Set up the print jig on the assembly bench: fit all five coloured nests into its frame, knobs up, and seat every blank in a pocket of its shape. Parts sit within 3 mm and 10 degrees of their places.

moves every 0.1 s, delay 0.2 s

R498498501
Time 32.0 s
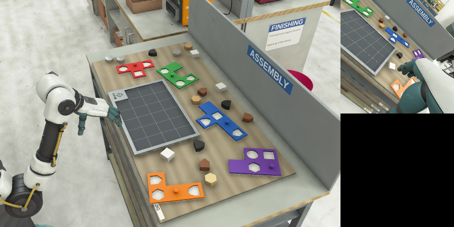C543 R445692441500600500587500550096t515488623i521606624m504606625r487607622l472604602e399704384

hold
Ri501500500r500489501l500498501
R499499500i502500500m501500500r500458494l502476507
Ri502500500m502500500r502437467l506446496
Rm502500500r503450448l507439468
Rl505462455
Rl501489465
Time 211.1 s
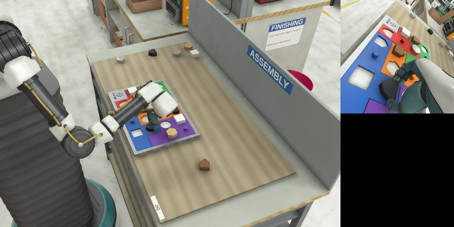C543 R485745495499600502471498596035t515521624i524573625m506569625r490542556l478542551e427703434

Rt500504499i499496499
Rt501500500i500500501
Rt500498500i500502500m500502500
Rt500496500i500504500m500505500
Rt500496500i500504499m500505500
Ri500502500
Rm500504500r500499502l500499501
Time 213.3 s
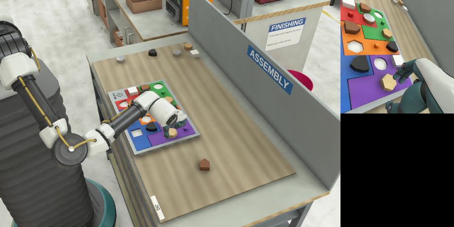C543 R503736476499600502543499590047t515516624i524578626m506577625r490540566l478538559e428687410

R533499467499539499500
R533500468499539499500
R532500469498538500500
R530502470498537500500
R527507473498533500500
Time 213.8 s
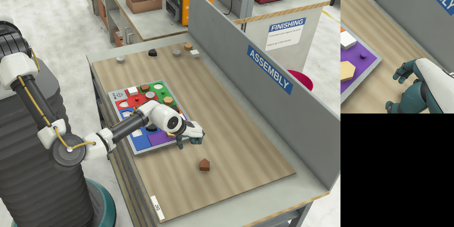C543 R520736460500600502589499545047t515516624i524578626m506577625r490540566l478538559e427688410

R522513478499527500500
R514514486499518500500
R506512493499510500500
R501507498
hold
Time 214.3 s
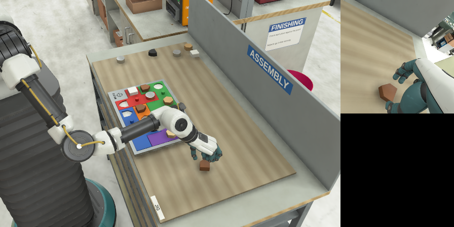C543 R533741448500600501600500497047t515516624i524578626m506577625r490540566l478538559e431694423

hold
hold
R499501501
R499504501
R499508501500501500500
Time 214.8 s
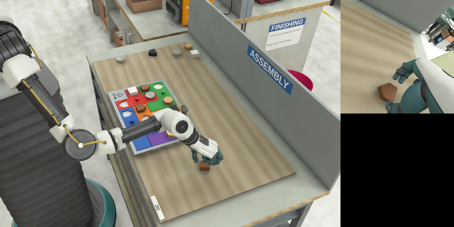C543 R533743447500600500600500494047t515516624i524578626m506577625r490540566l478538559e431696425

R499510501t500505500i500494500m500496500
R499509501
R499506501i500494500m500496500
R499502500t500504500i500494500m500496500
Ri500494500m500496500
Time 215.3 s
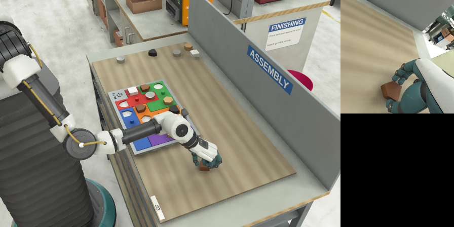C543 R533747447500600500600500493038t515520624i524573626m506574625r490540566l478538559e431697427

Rt499500500i500497500m500496500
Rt500499500i499500499m500496500
Rt500504499i499496499m500499500
Rt501511498i499494499m500499499r500501498l501501499
Rt501515497i499492498m500497498r500500497l501501497
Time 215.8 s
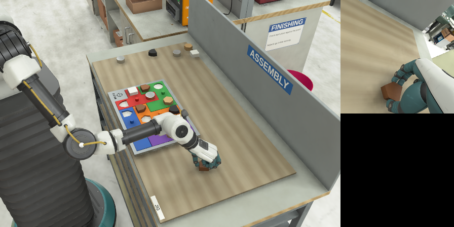C543 R533748447500600500600500493035t515520624i524569625m506569625r490540566l478538559e430697427

Rt501515497i499492498m500495498r500500497
Rr500500497l501500497
Rr500500497
R499498501r500500497l500501498
Rr500500497l500500498
hold
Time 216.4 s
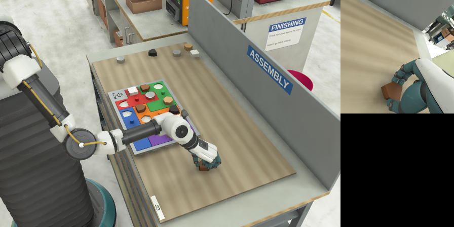C543 R533748447500600500600500493032t515522624i524568625m507570624r490540561l479539555e430697427

Rt502514497r500501497l500501498
hold
R499498501
Rr500501499l500501499
hold
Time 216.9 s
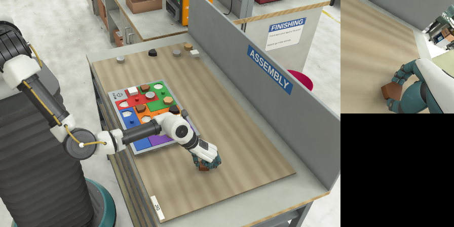C543 R533748447500600500600500493032t515522624i524568625m507570624r490541557l478541552e430697427

hold
R499495501r499501499
R499491501
R499484500
R499478500
R499474500
R499475501
